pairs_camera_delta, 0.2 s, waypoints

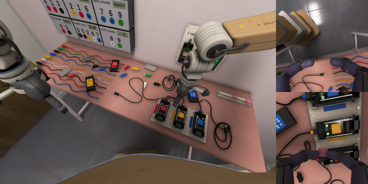R 192 43 536, 1 58 81, -58 66 -47, 14, tips 0 -14 129, 0 17 131. L -260 46 360, 0 58 81, -83 -45 32, 32, tips 0 25 130, 0 -24 131. Base. Head -6 54. Camera 525, 0 -59 -81

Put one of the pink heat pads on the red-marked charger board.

R: position x=-44 y=+16 z=+1 rotation rx=-0.1 ry=-5.0 rz=-6.9 grip=-14 thumb thumb_x=+0 thumb_y=+3 thumb_z=-2 index index_x=+0 index_y=-5 index_z=-2 | L: position x=-1 y=+0 z=+0 rotation rx=-0.2 ry=-0.1 rz=-0.3 grip=-1 thumb thumb_x=+0 thumb_y=+1 thumb_z=+0 index index_x=+0 index_y=-1 index_z=+0 | base forward=+0 left=+0 turn_left=+0.0
